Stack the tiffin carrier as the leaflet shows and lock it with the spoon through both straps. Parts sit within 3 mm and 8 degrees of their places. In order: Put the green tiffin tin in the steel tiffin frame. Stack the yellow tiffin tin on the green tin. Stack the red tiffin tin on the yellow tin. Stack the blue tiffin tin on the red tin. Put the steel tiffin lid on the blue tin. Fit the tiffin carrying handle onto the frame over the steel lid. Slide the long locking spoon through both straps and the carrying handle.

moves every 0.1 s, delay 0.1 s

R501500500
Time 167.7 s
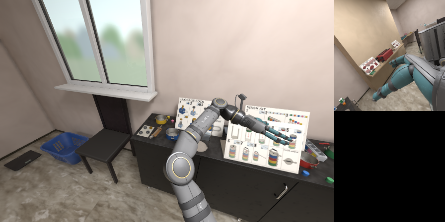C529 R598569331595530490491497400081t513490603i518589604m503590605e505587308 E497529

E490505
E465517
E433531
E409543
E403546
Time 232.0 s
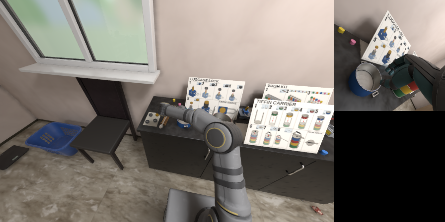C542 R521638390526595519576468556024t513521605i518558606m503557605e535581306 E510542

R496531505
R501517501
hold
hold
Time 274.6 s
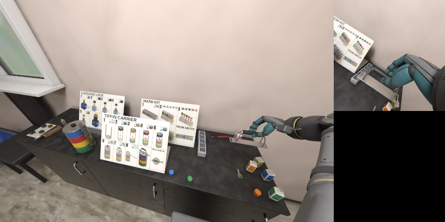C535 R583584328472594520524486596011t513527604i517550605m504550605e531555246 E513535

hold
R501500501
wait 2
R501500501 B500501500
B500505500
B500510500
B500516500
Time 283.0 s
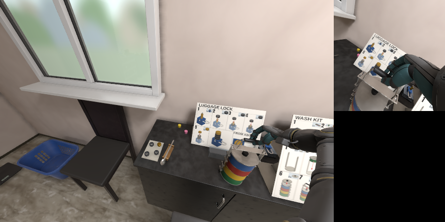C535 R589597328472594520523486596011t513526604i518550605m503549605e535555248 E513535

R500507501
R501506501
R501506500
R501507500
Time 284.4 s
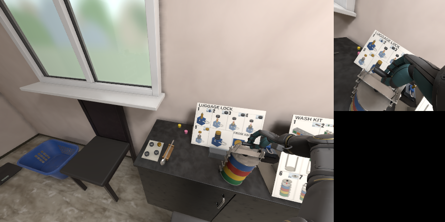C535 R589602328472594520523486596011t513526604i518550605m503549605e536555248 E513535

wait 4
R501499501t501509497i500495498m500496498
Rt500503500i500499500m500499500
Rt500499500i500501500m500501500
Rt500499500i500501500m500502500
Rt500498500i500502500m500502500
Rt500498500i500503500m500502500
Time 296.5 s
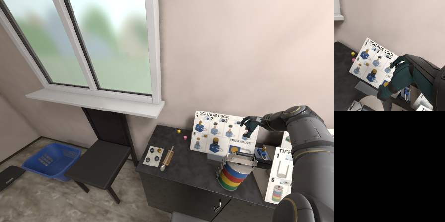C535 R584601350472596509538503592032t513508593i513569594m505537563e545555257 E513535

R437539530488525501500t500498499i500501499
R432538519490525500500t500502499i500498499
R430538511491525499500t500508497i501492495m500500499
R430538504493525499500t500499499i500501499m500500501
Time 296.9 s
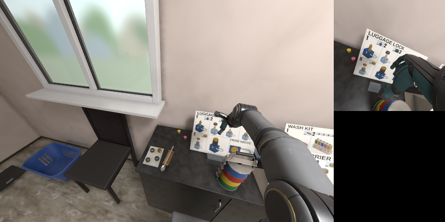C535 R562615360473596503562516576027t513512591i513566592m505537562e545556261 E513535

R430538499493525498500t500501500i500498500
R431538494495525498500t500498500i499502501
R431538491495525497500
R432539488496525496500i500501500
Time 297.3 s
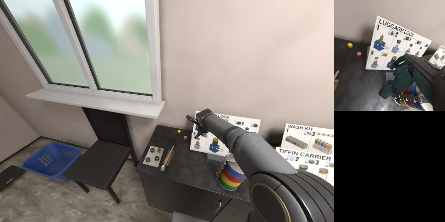C535 R538628360475597502582519554024t513514591i513564591m505537563e544558269 E513535

R432540486496524494500
R434543483496523493500
R436545482496523492500
R440549479496522491500
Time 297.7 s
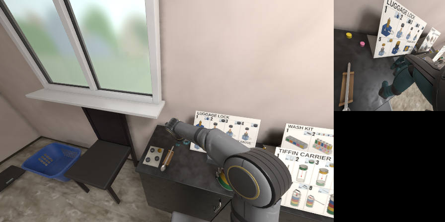C535 R514643355483599503595515527025t513514590i513565591m505537563e536565285 E513535

R444552478497521490500
R453557478497519489500e457549536
R462558480497516490500e460551530
R477553486498511493500
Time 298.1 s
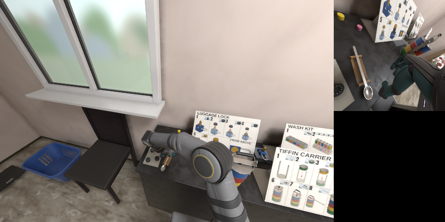C535 R495661348497600501600503503025t513514590i513565591m505537563e522581299 E513535

R490542493
R498525498
R501511500500500500500
hold
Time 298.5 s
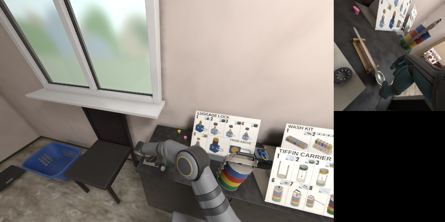C535 R491675345502600500600498495025t513514590i513565591m505537563e517589302 E513535

R501499500
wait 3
R501499500
hold
hold
R501506500
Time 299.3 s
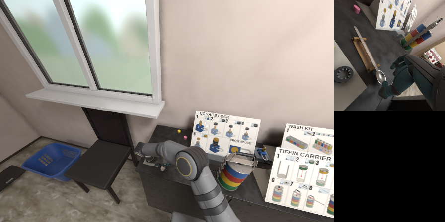C535 R491675345502600500600498496025t513514590i513565591m505537563e517589302 E513535

R502512500
R502517500
R501516500
R501512500
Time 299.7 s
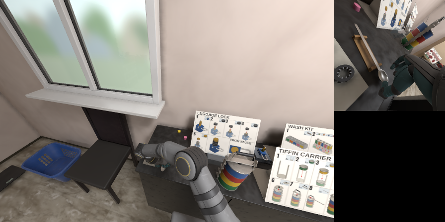C535 R491679345502600500600498496025t513514590i513565591m505537563e516591303 E513535

R501507500
R501503500
hold
hold
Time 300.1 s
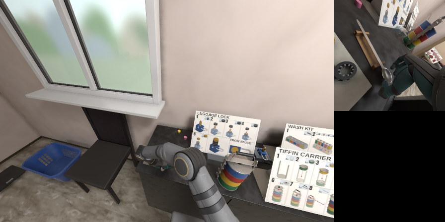C535 R491682345502600500600498496025t513514590i513565591m505537563e516593303 E513535

hold
R501500500t501504500i501495500
hold
Rt501504500
R502500500i500495500
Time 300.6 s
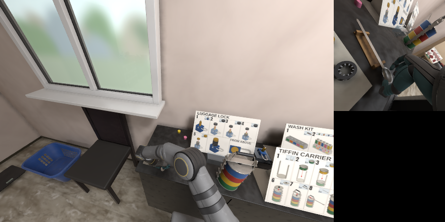C535 R491682345502600500600498496019t514517590i514560591m505537563e516593303 E513535

Rt500502500i500495500
Ri500495500
Rt500503500i500495500
Rt501504500i501495500
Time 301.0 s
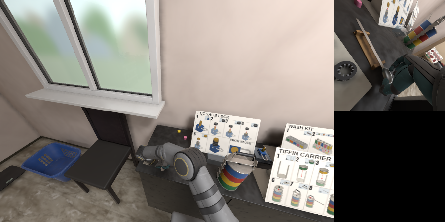C535 R491682345502600500600498496014t514519590i514555592m505537563e516593303 E513535

Rt500501500i500499500
Rt500504498i501496497m500500499
R500497500t500505498i501495497m500500497
R500494500t500506498i501493497
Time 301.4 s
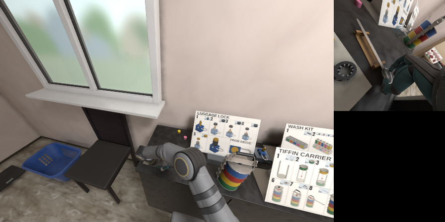C535 R491682345502600500600498496013t514521591i515555592m505537562e516592303 E513535

R501489500t500506498i501492497m500500497
R501485500t500507497i501491497m500500497
R501479500t500508497
R501475500t501509496i502490496m500500497
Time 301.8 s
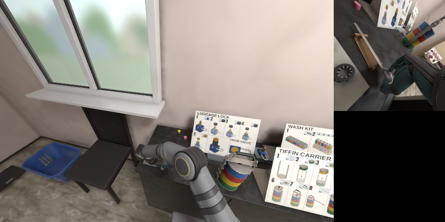C535 R491678345502600500600498496013t514521591i514555592m505537558e516590302 E513535

R501473500
R501474500t501510496i502489495m500500498
R501482500t501511495i502488494e506493498
hold
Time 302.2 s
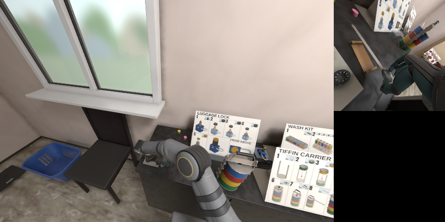C535 R491669345502600500600498496012t513521591i515555592m505537555e518585300 E513535

Rt502512494i503487493m500500498
R501499500
Rt502513494i502486493m500501498
Rm500497500
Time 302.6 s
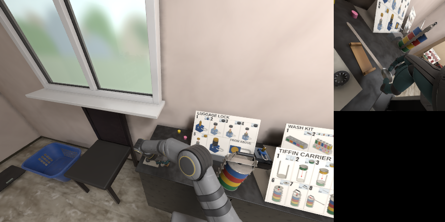C535 R491669345502600500600498496012t513521591i516555592m505537554e519586300 E513535

Rt501509496i500490495
hold
Rm500498501
hold
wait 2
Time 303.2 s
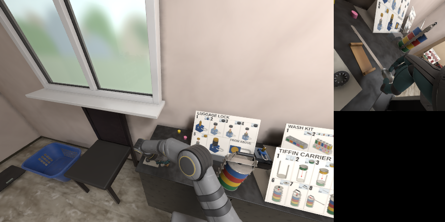C535 R491669345502600500600498496010t513521591i514555592m505533555e519586300 E513535

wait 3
R507487506500499501500
R515473512500497501500
R528456518500495501500
R537448519501493500500
R547443518501492500500
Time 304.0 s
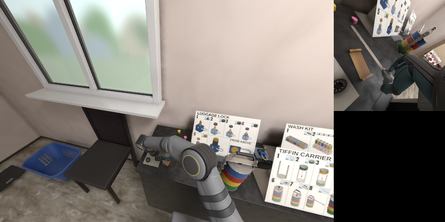C535 R497659349501600500600499500010t513521591i514555592m505533555e524578297 E513535

R552444515501490500500
R558447511501489500500
R562451507501488500500
R566455502502487500500
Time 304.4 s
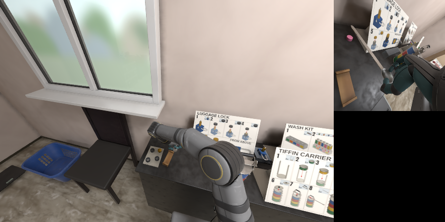C535 R515640354500600501599500512010t513521591i514555592m505533555e535566286 E513535

R568459498502486501500
R570463494502485501500
R571467492501485500500
R573471489501485500500
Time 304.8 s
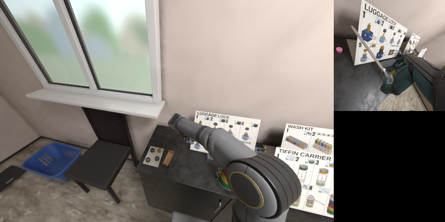C535 R538626353499600504596500528010t513521591i514555592m505533555e541557268 E513535

R573474487501484500500
R575477485502483501500
R575479483502482500500
R575483481502482500500
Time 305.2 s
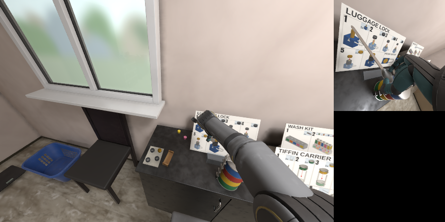C535 R564617348497600505589500546010t513521591i514555592m505533555e540554253 E513535

R575485480501482500500
R575488478502482500500
R576490477502481500500
R576494476502480500500
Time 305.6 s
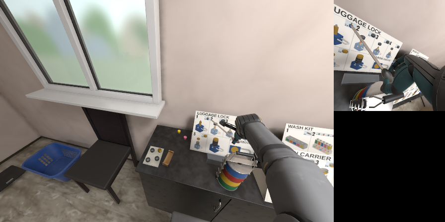C535 R589612341495600506577500564010t513521591i514555592m505533555e541554249 E513535

R575497475501480500500
R575500474502479500500
R574502473502478500500
R574506472502477500500
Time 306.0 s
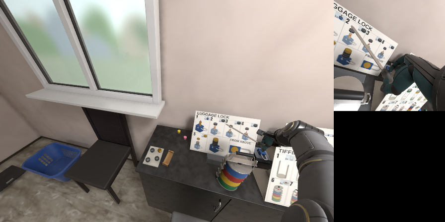C535 R615611331492599507559499581010t513521591i514555592m505533555e549555256 E513535

R572509472502476500500e553518534
R571515472503476500500
R569520471503474501500
R565530471503473501500
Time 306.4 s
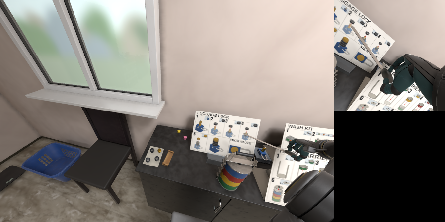C535 R640615321490599506534497594010t513521591i514555592m505533555e569563267 E513535

R558538472503471500500
R539545478503473500500
R519545486502478500500
R497532496501486500500
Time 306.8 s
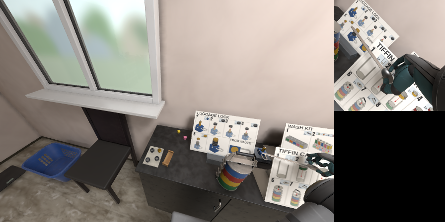C535 R658628311487599506502494600010t513521591i514555592m505533555e591582267 E513535

R485517502
R484504504500498500500
R490500503
R496499502
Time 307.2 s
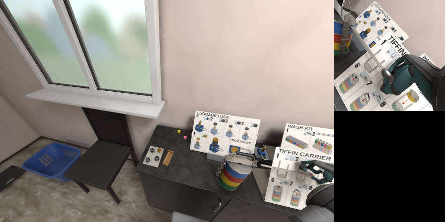C535 R655634311486599505493494600010t513521591i514555592m505533555e590580268 E513535

hold
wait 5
R499500501
hold
hold
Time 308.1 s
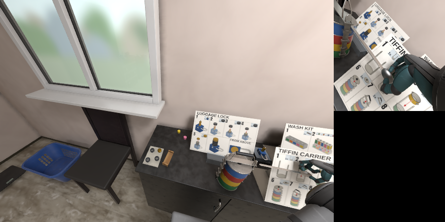C535 R654634312486599505493494600010t513521591i514555592m505533555e589580268 E513535

hold
R495498501
R491497501
R488497502
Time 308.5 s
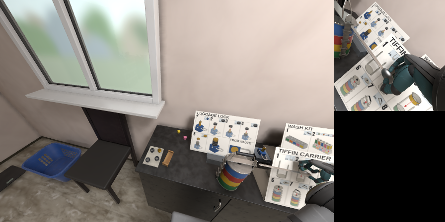C535 R652634312486599505493494600010t513521591i514555592m505533555e588579268 E513535

R489499502
R490500503
R491500503
R493499502
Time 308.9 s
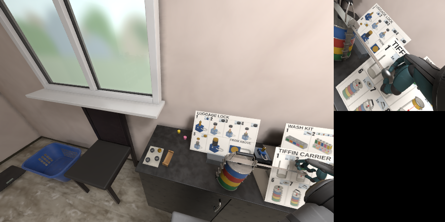C535 R649634313486599505493494600010t513521591i514555592m505533555e585575268 E513535

hold
hold
hold
R505500499
R510500498
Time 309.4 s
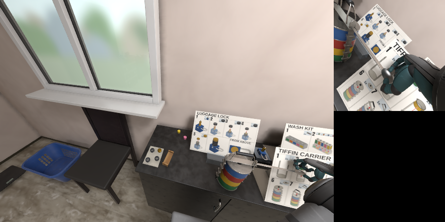C535 R648634313486599505493494600010t513521591i514555592m505533555e585575268 E513535

R514500497
R513500497
R509500498
R505500499
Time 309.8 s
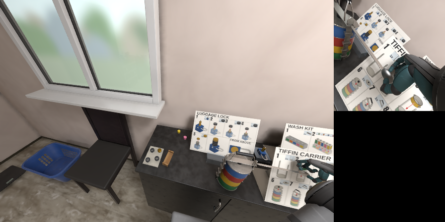C535 R652634312486599505493494600010t513521591i514555592m505533555e588579267 E513535

hold
hold
hold
R496500502
R492500503
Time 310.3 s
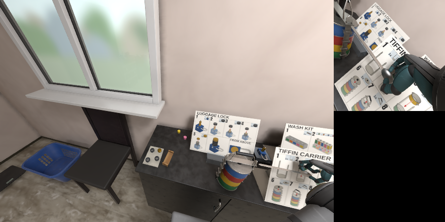C535 R653634311486599505493494600010t513521591i514555592m505533555e589579267 E513535

R490500503
R490499503
R491499503
R491499503
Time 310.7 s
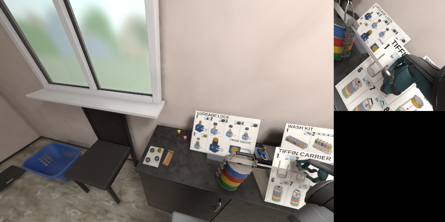C535 R650634312486599505493494600010t513521591i514555592m505533555e586576268 E513535

hold
R496500501
hold
hold
